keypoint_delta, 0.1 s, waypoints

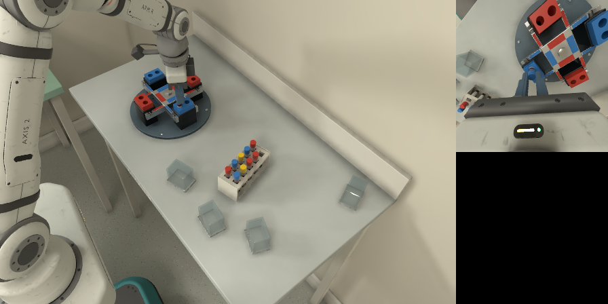R -125 699 742, 0 100 0, -12 0 99, 14. Base. Camera 818, 0 79 62, 100 -1 0

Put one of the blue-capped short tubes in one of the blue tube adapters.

R500504500502501489498501511
